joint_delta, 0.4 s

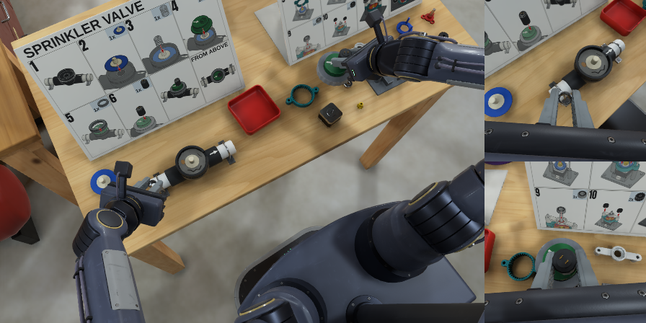R joints 83 25 88 124 -80 34 -135, 471 -279 97, 64 6 -76, 10 -100 0, 27. L joints 80 11 69 117 7 37 109, 435 244 106, 42 -46 -78, -74 -68 0, 17. Torso joints 458. Base. Camera 135 213 936, 28 -18 -94, -54 -84 0

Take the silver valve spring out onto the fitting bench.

R501500502499502501499473 L563562455495479481422483
